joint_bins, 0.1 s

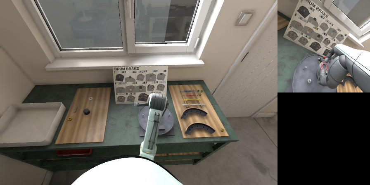R joints 29 12 129 3 -105 -3, 514 -210 155, -2 1 -100, 91 -41 -2, 16, tips 22 32 129, 23 80 131, 8 55 76, -13 52 67. Torso joints 625. Base. Head -14 48. Camera 107 -19 804, 65 -16 -74, -25 -97 0

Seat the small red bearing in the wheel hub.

133 127 123 129 133 127 1 128 128 128 128 128 128 128 128 128 128 128 128 128 128 128 128 128 128
